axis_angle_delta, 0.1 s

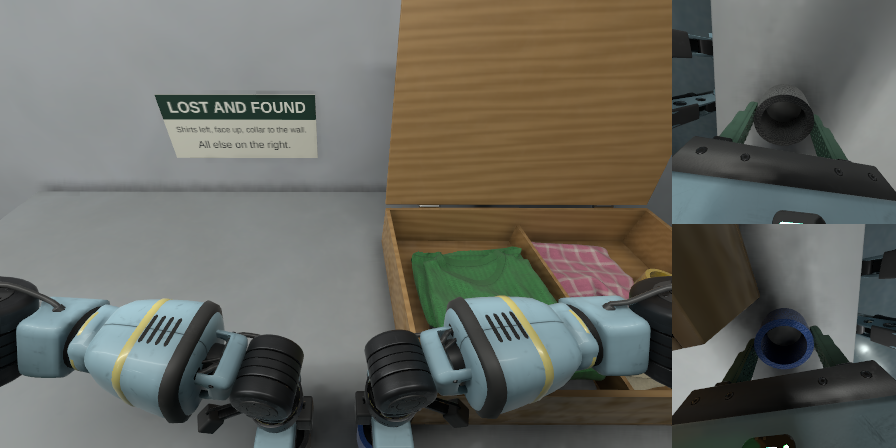R 317 -71 37, 1 1 -100, -100 0 -1, 71. L 311 77 36, 0 0 -100, 100 0 0, 71. Base. Head 0 40. Camera 151 0 606, 77 0 -64, 0 -100 0

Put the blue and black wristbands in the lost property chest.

right position: 0.0 -0.1 1.7; rotation: -0.01 0.01 1.00 0.2; gripper: 6.8
left position: 0.0 0.0 1.6; rotation: -0.02 1.00 0.05 0.1; gripper: 6.9
base: 0.0 0.0 0.0
head: 0.0 0.2
